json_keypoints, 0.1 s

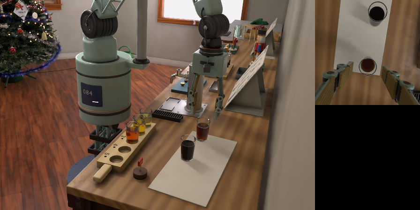R 280 625 938, 0 0 -100, -6 -100 0, 81. Camera 1455 858 1489, -85 -32 -41, -36 93 4
{"arm": {"points": [279.5, 625.1, 1058.1, 282.9, 675.2, 938.1, 276.6, 574.9, 938.1]}}

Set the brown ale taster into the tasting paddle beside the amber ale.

{"arm": {"points": [279.9, 623.8, 1049.1, 283.1, 674.3, 929.3, 276.8, 573.9, 929.0]}}
